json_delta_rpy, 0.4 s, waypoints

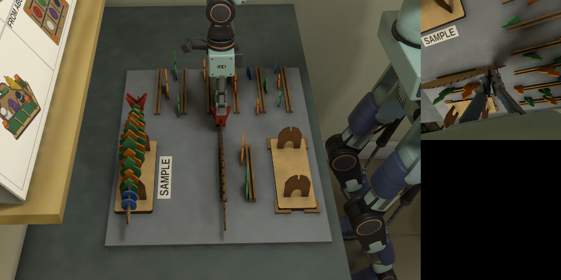R 545 80 103, 0 9 -100, -8 -99 -9, 3. Base. Camera 672 1150 1097, -6 -69 -72, -99 10 -1

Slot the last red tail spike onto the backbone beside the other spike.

{"arm": {"position": {"x": -0.1, "y": -7.9, "z": -5.2}, "rotation": {"roll": 5.4, "pitch": -0.3, "yaw": 0.0}, "grip": 0.00}}
